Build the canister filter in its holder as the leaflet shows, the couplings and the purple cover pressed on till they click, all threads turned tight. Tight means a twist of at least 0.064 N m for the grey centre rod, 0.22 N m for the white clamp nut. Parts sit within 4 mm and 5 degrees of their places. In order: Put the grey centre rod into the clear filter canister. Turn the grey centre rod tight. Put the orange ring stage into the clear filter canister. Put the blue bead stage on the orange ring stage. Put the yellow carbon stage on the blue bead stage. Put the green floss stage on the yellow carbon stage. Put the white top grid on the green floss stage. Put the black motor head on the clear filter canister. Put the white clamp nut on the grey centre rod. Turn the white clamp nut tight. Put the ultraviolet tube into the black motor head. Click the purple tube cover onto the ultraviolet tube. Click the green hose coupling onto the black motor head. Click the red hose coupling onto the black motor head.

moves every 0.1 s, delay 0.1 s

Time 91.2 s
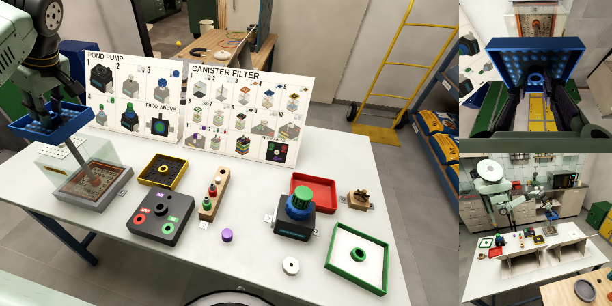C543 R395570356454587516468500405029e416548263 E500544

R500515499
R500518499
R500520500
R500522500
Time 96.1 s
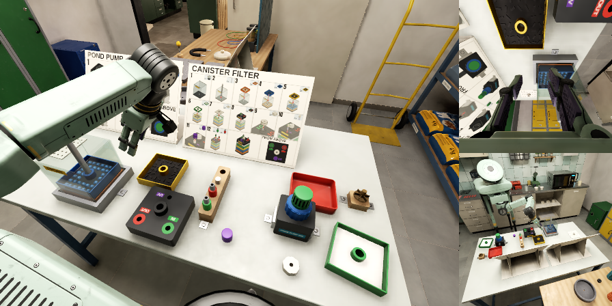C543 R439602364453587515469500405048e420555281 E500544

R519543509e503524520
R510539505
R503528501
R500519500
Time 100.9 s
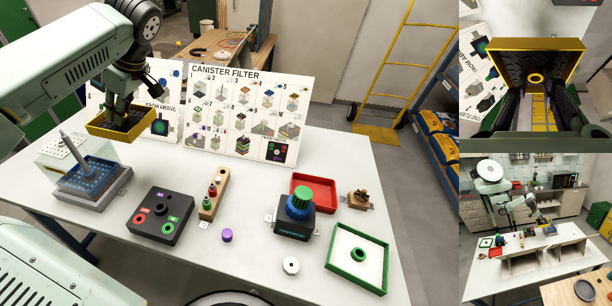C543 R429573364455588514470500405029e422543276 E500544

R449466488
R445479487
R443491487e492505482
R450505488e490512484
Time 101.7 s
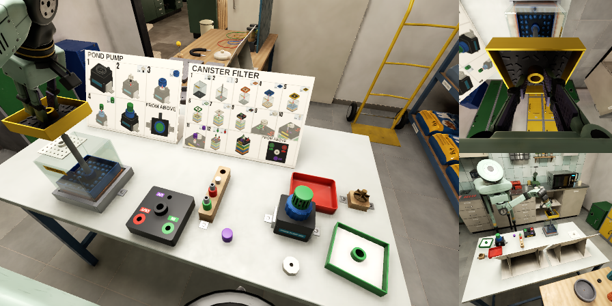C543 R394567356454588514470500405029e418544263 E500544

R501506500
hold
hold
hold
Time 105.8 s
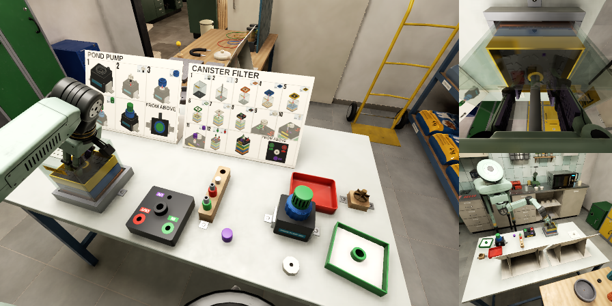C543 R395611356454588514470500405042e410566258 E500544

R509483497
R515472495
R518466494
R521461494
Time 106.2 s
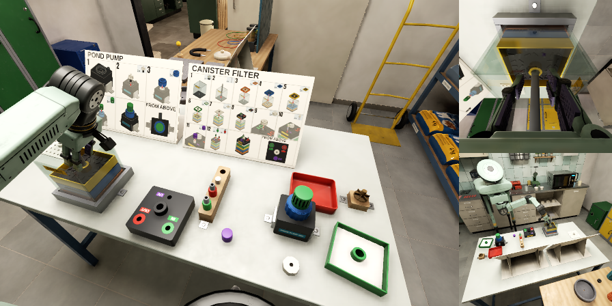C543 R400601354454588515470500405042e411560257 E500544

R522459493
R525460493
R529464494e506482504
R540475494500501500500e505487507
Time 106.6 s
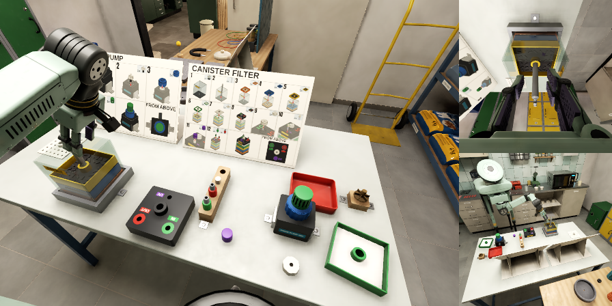C543 R410585351454588515470500405042e414551258 E500544

R553486494
R562493493500501500500
R564496493499502500500
R563498494499503500500
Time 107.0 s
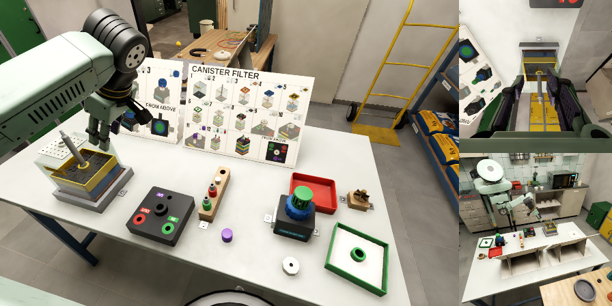C543 R430581349454587516468501405042e416548261 E500544

R565499494499503499503
R565499494500502499503
R565499494500502499500e517489533
R564500494499502500500
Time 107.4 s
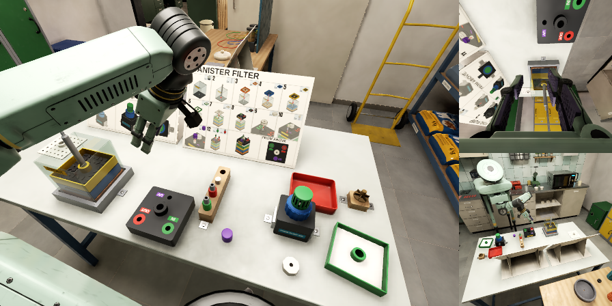C543 R456580346454587518465500406045e421542270 E500544

R564501494499502499500
R564501494500502499500
R565502493500503499500
R565503492
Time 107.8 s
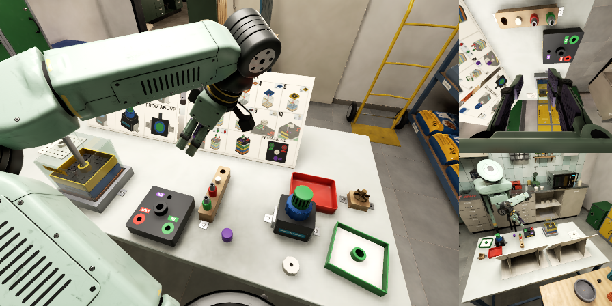C543 R486580343455587519461500408045e434534289 E500544

R563503491500502499503
R562504490500503499500
R562506488
R563507486499503499500e548493533
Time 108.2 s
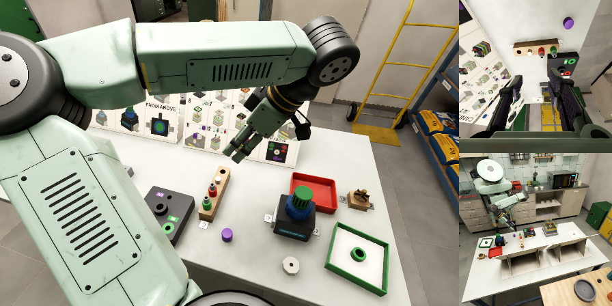C543 R508581339455587521458500409048e447529299 E500544

R561508484e549500533
R561511481500503499500e552503532
R558513480e552507529
R558516475500502499500e554517532
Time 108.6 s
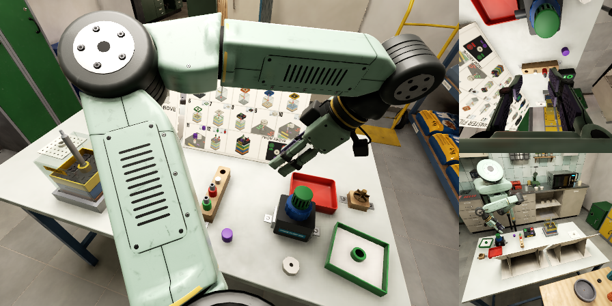C543 R533585331456587522456500410048e467528312 E500544

R554519472500502499500e554517526
R550523468500502499500
R547526464500502499500
R542529463500502499500
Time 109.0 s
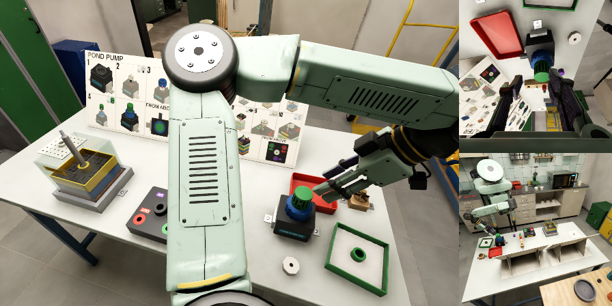C543 R557595317457587523453500412048e496533322 E500544

R539532463499502499500
R537536465499502499500
R533538469499502499500
R524539478500502499500
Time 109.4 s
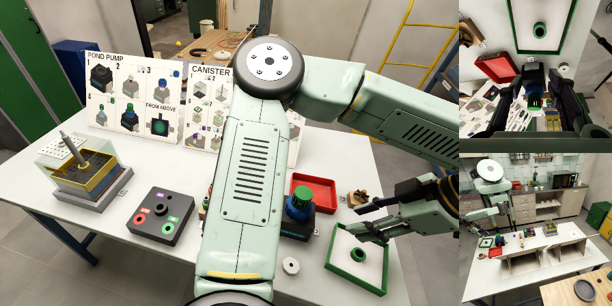C543 R571607304457587524451500413048e512537323 E500544

R514536487500502499500
R506530495
R502521499
R500513500
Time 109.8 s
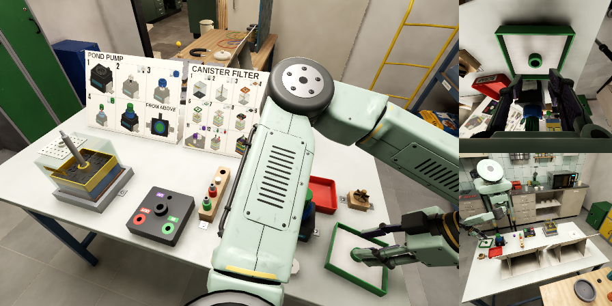C543 R576621299458587525449500414048e524544324 E500544

R500506500
R500502500
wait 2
R500501500
R500504500
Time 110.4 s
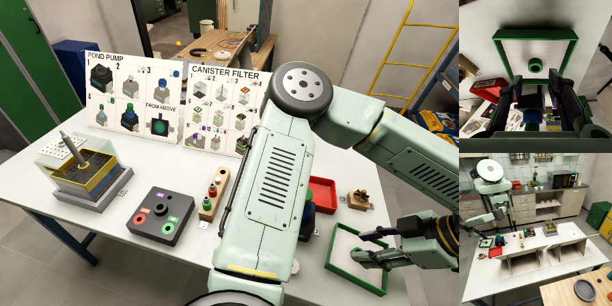C543 R576623299458587525449500414048e525546325 E500544

R500506500
R500506500
R500506500
R500506500
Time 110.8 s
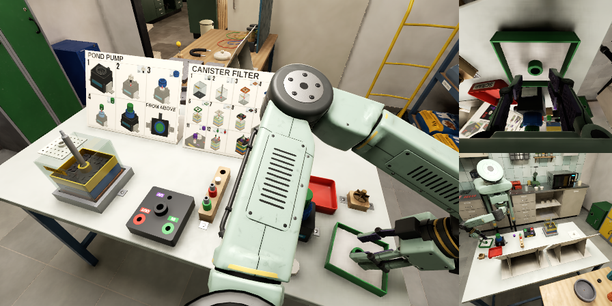C543 R576625299458587525449500414048e525547325 E500544

R500506500
R500506500
R500506500
R500506500
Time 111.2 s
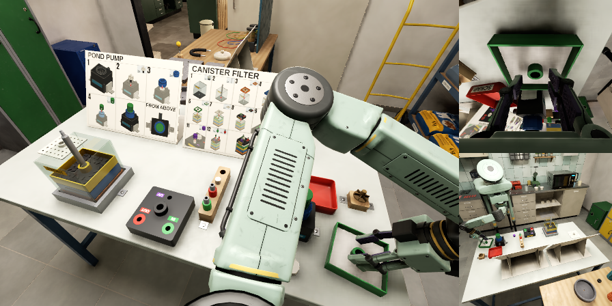C543 R576628299458587525449500414048e526549325 E500544

R500504500
R500502500
hold
hold
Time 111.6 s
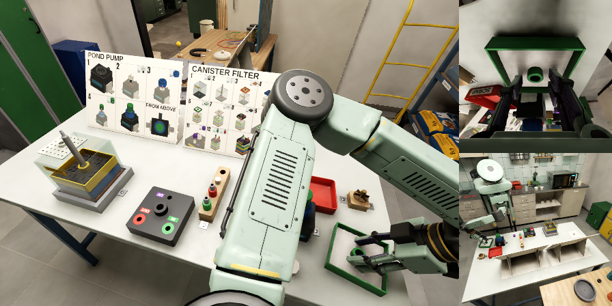C543 R576630299458587525449500414048e526549325 E500544

R500500500500500500460
R500500500500500500460
R500500500500500500460
R500500500500500500460
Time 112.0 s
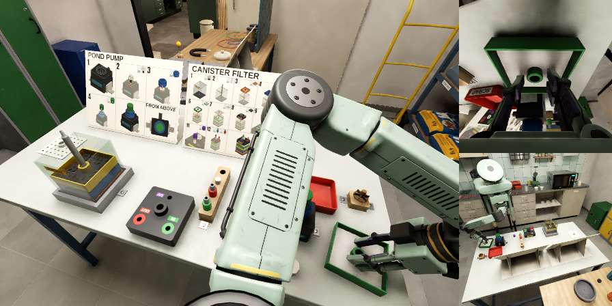C543 R576630299458587525449500414034e526549325 E500544

R500500500500500500466
hold
hold
hold
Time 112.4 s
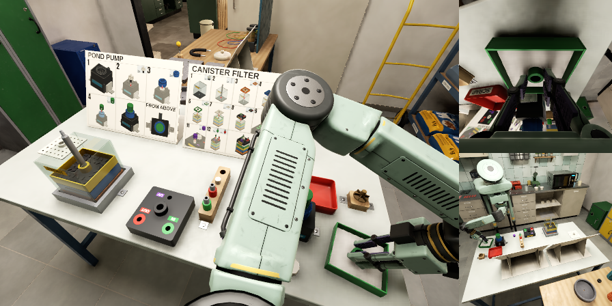C543 R576630299458587525449500414029e526549325 E500544

hold
hold
R500491500
R500481500500498500500
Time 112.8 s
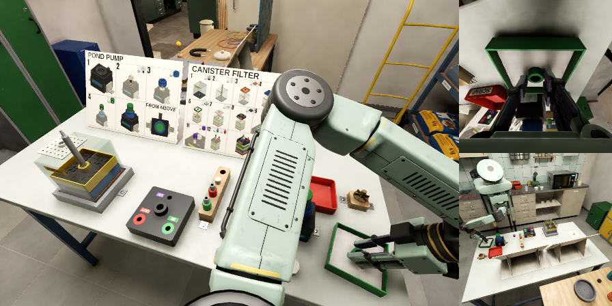C543 R576629299458587525449500414029e526549325 E500544

R500467500500490500500
R499459500500481500500
R498453501500473500500
R496453501500469501500
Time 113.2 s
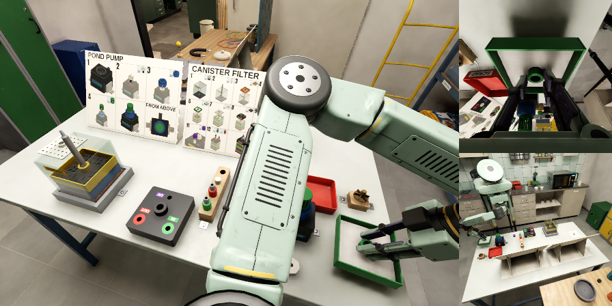C543 R576615299455588517465500406029e523544324 E500544

R495455502500468501500
R493456504500467501500e480492500
R491460505500467500500e477496502
R489462507500466500500e474499504
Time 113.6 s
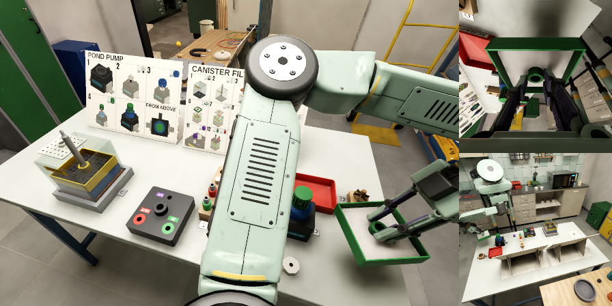C543 R574597300452588495511500401029e516536322 E500544

R487465508500468501500e473498503
R485466510499468501500e470502504
R481467513499468501500e465501502
R477468515500468501500e461496498
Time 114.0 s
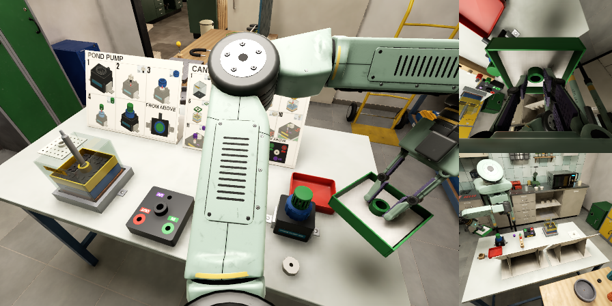C543 R568582304460588474554500416029e505536324 E500544

R473469518500467500500e457500498
R470473520500467500500e454499494
R467478523499468500500e452498490
R465481525499468501500e453503491
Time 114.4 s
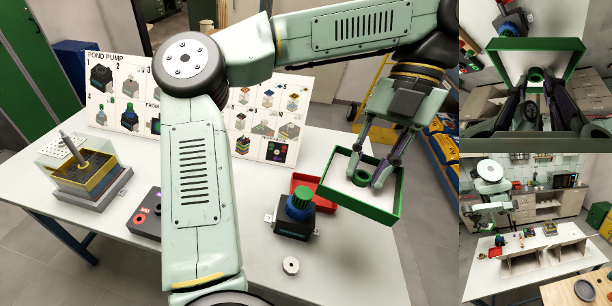C543 R557570312476588458587499450029e487535323 E500544

R463485526500468501500e453506489
R461488527500467501500
R462489526500468500500
R464489524500468500500e459502480
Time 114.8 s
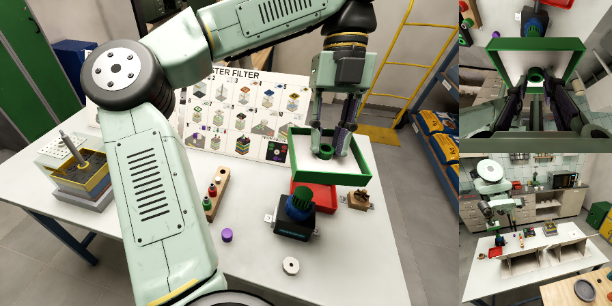C543 R540563324500587451600500500029e462535314 E500544

R466491523500468501500e462508482
R467492521500469501500e465505478
R467493520500471500500
R467492518500474500500
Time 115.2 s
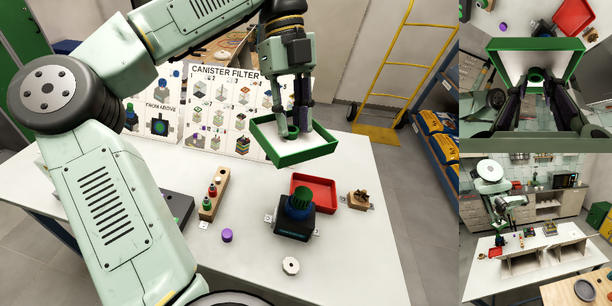C543 R527560332519587455592500539029e450537308 E500544

R460493519500475500500
R453494520500474501500
R450497517500472501500
R452500513500469501500e469511468
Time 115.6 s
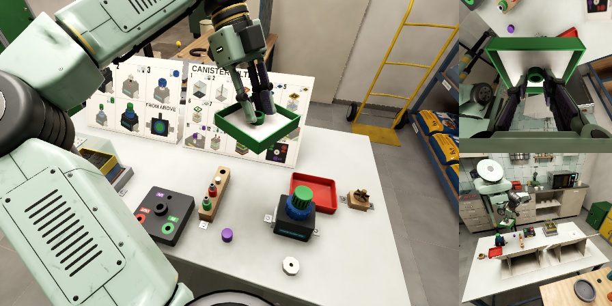C543 R510558340534587465572500570029e439536297 E500544

R458504509500470500500e470516469
R467507506500474500500
R479510504500481500500
R490511502500488500500
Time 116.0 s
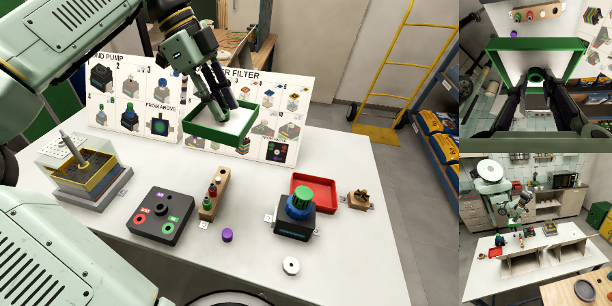C543 R494560343545587481538500592029e427540283 E500544

R496510501500494500500
R499506501
R500502500
hold
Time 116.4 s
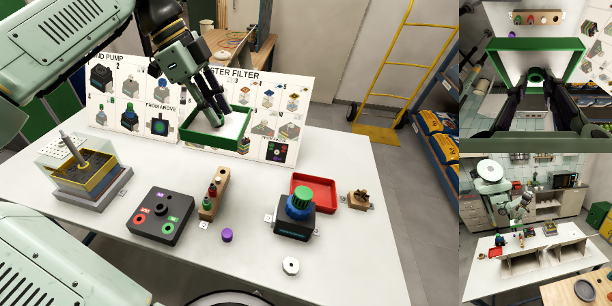C543 R493563344546587485531500595029e424541279 E500544

hold
B500501500
B501504500
B501508500
B501513500
B502517500
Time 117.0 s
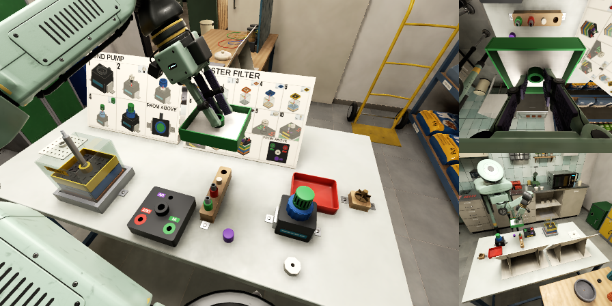C543 R493563344546587485531500595029e424541279 E500544

B502521500
B503525500
B503528500
B504531500
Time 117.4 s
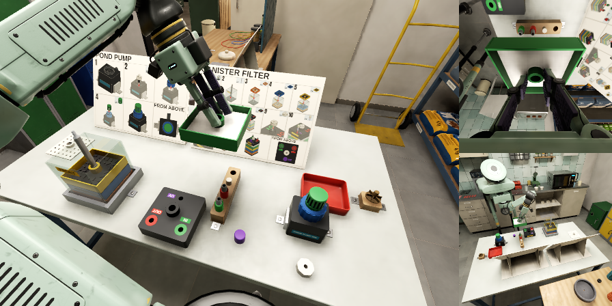C543 R493563344546587485531500595029e423541279 E500544

B504535501
B504538501
B504540500
B504542500
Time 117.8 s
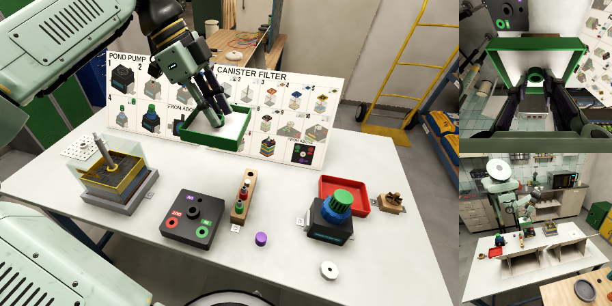C543 R493563344546587485531500595029e424541279 E500544

B505543500
B505545500
B505546500
B505547500
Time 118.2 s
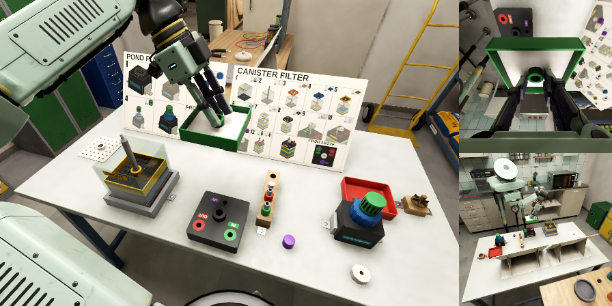C543 R493563344546587485531500595029e424541279 E500544

B505548501
B505546500
B505546500
B505544500
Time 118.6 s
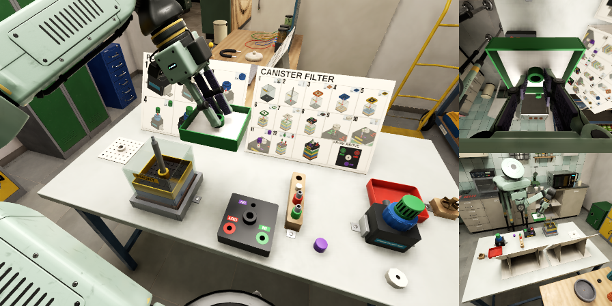C543 R493563344546587485531500595029e424541279 E500544

B505543501
B505542500
B504539500
B504536500
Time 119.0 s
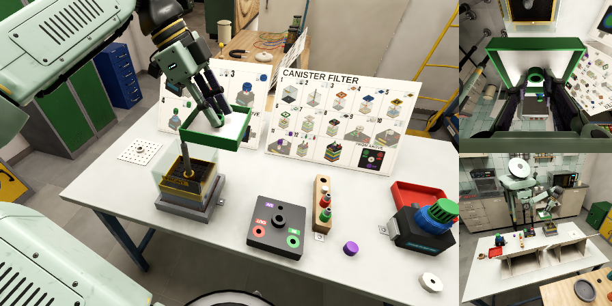C543 R493563344546587485531500595029e425541279 E500544

B504533500
B503530500
B503526500
B502522501
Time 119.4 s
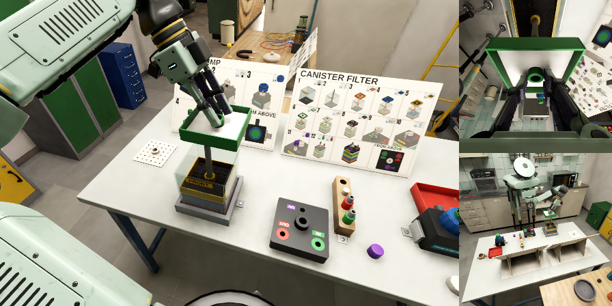C543 R493563344546587485531500595029e424541279 E500544

B502519500
B502515500
B501510500
B501505500
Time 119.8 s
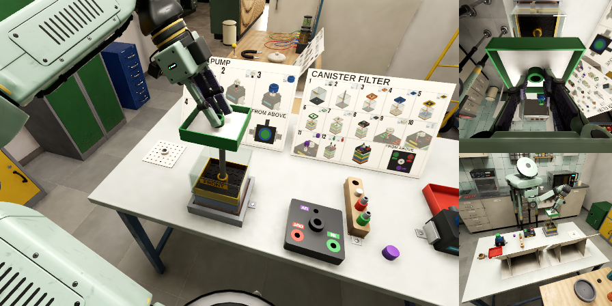C543 R493563344546587485531500595029e424541279 E500544

hold
hold
hold
hold
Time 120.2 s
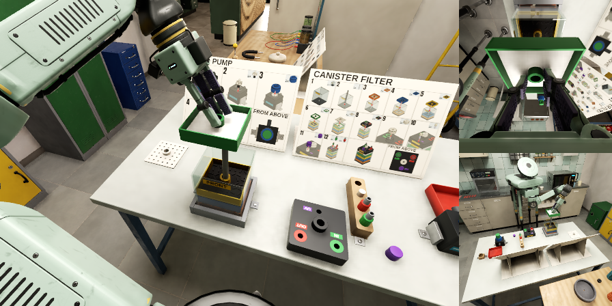C543 R493563344546587485531500595029e424541279 E500544

R505497500
R510496501
R509504501
R505516500
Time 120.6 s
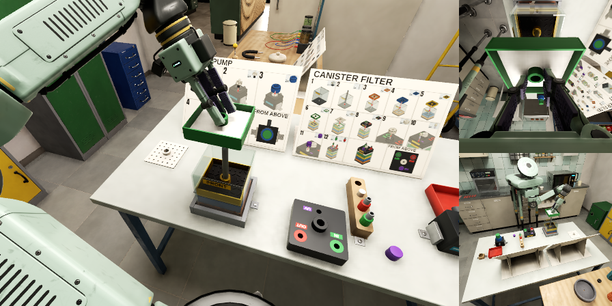C543 R495562344546587485531500595029e425541280 E500544

R501519500
R500514500
R500508500
R500505500
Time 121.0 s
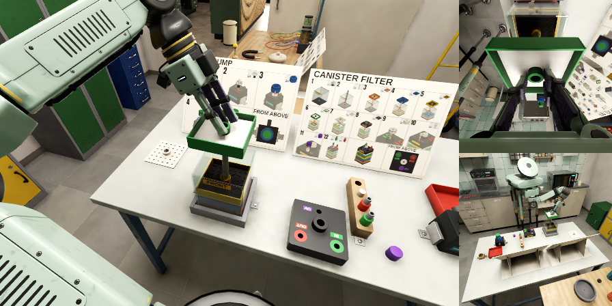C543 R496569344546587485531500595029e424543280 E500544

hold
hold
hold
R500504501
R500510501
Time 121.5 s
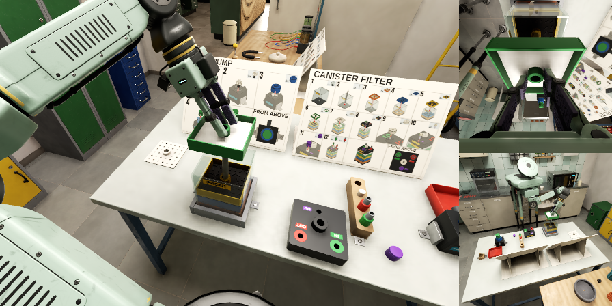C543 R496570344546587485531500595029e423544280 E500544

R500515501
R500517500
R500520500
R499522500
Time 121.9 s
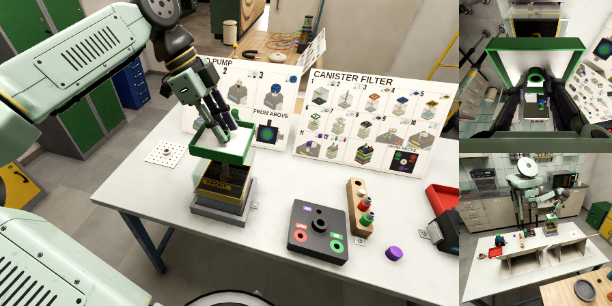C543 R496575344546587485531500595029e422546280 E500544

R499524500
R500526500
R500523500
R499518500
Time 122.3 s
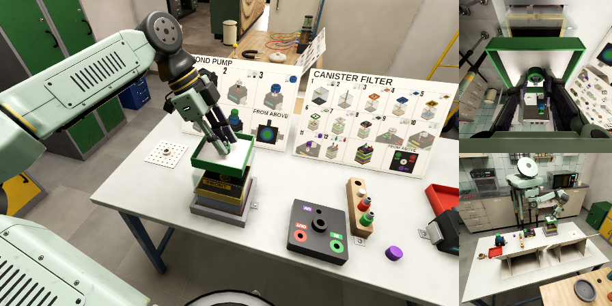C543 R496585344546587485531500595029e420550279 E500544

R499513500
R499511500
R499507500
hold
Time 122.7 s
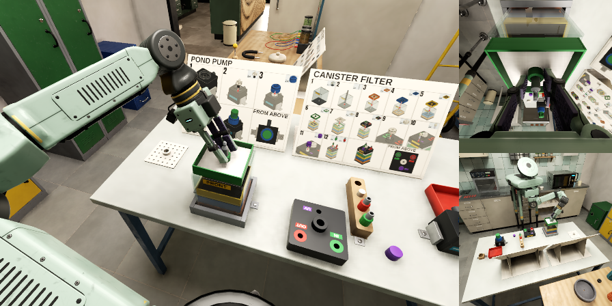C543 R496591344546587485531500595029e419553279 E500544

hold
hold
R499508500
R498516501
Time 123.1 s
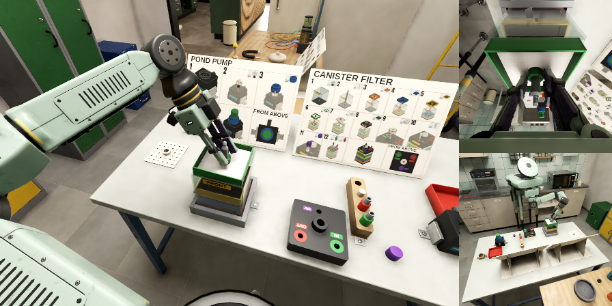C543 R496592344547587485531500595029e419554279 E500544

R498522501
R498521500
R498518500501500501500
R498512500
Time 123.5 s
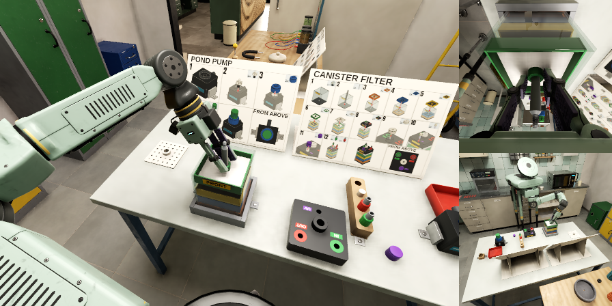C543 R496600344547587484531500595029e418557279 E500544

R498506501
hold
hold
R500500500500500500500
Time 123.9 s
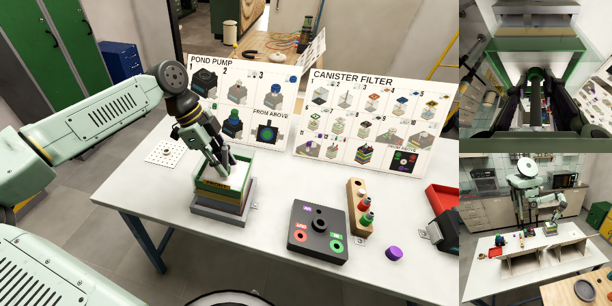C543 R496603344547587485531500595029e418559279 E500544

hold
hold
hold
R500500500500500500513
hold
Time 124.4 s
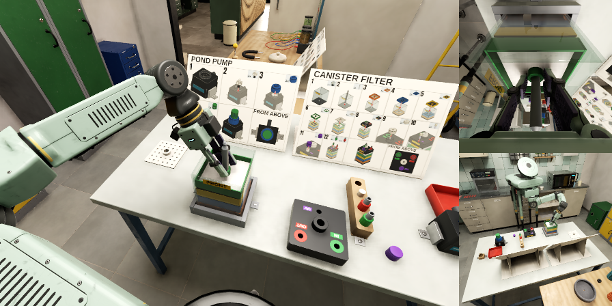C543 R496603344547587485531499595029e418559279 E500544

hold
hold
hold
hold
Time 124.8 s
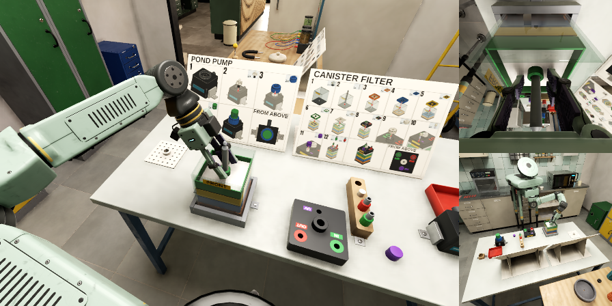C543 R496603344547587485531499595042e418559279 E500544

R496493502500500501500
R491484503
R486474504
R482468505
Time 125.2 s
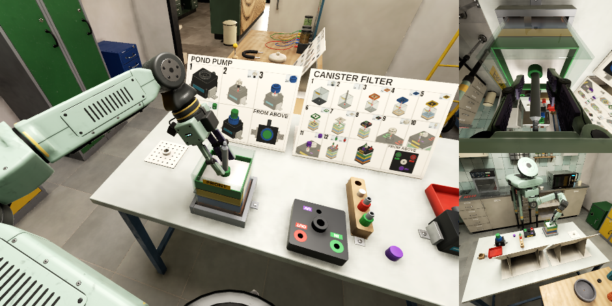C543 R494599345546587485531500595042e418557278 E500544

R481463506
R480462507
R480461507500500501500
R478464509500500502500
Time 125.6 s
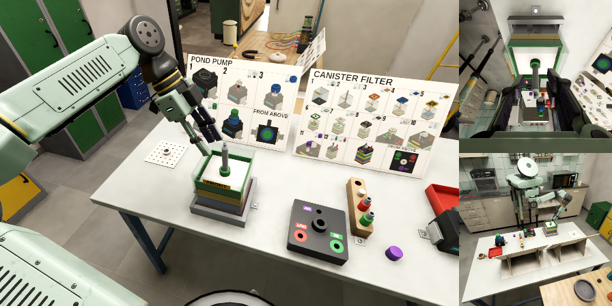C543 R485582348546588485531499595042e420550277 E500544

R472478519501500505500
R465496531502501509504
R463514539503501511500
R463524542503500511506
